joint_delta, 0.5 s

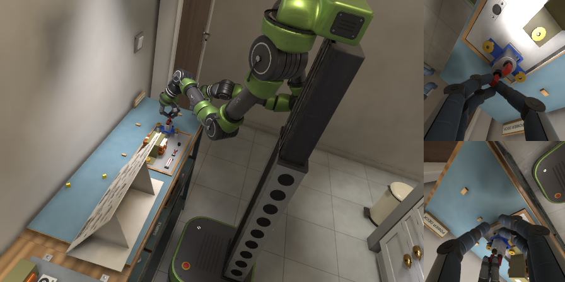R joints 1 -37 123 -35 -36 -125, 358 -262 143, 34 0 -94, -79 54 -29, 13, tips 0 -16 146, 12 15 147, -12 14 146. L joints -48 17 78 -26 -83 -91, 456 -170 137, -6 -30 -95, 79 57 -23, 0, tips 0 8 145, 12 -10 147, -12 -4 146. Torso joints 832. Base. Camera 132 1035 1021, 6 -78 -62, -95 -24 21

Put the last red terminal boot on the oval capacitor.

R500500500500500500499t500500500i500501500m500501501 L503502493500508498500t500497499i500507497m500500500 B500500500
